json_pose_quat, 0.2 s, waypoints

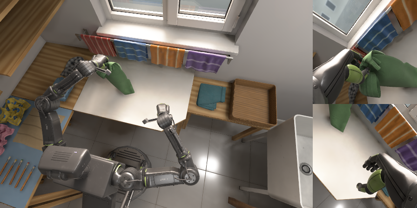R 448 -292 936, 1 1 -100, 94 34 1, 50, tips 15 14 124, 21 79 125, 4 79 125, -12 80 122, -27 82 109. L 626 106 1097, 18 18 -97, -98 0 -18, 0, tips 22 -47 119, 21 -66 124, 4 -49 126, -12 -47 122, -28 -86 110. Base. Camera 139 -409 1887, 36 16 -92, 25 -97 -7
{"right": {"position": [0.448, -0.292, 0.936], "rotation": [0.001, 0.576, 0.818, 0.008], "gripper": 0.050, "thumb": [0.015, 0.014, 0.124], "index": [0.021, 0.079, 0.125], "middle": [0.004, 0.079, 0.125], "ring": [-0.012, 0.080, 0.122], "little": [-0.027, 0.082, 0.109]}, "left": {"position": [0.626, 0.106, 1.097], "rotation": [0.127, -0.706, 0.697, -0.001], "gripper": 0.000, "thumb": [0.022, -0.047, 0.119], "index": [0.021, -0.066, 0.124], "middle": [0.004, -0.049, 0.126], "ring": [-0.012, -0.047, 0.122], "little": [-0.028, -0.086, 0.110]}, "base": [0.000, 0.000, 0.000]}

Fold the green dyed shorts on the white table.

{"right": {"index": [0.021, 0.080, 0.126], "middle": [0.004, 0.080, 0.125]}, "left": {"position": [0.633, 0.106, 1.106], "rotation": [0.135, -0.706, 0.695, -0.008], "thumb": [0.021, -0.070, 0.104], "index": [0.020, -0.047, 0.118], "middle": [0.005, -0.034, 0.117], "little": [-0.028, -0.088, 0.109]}}
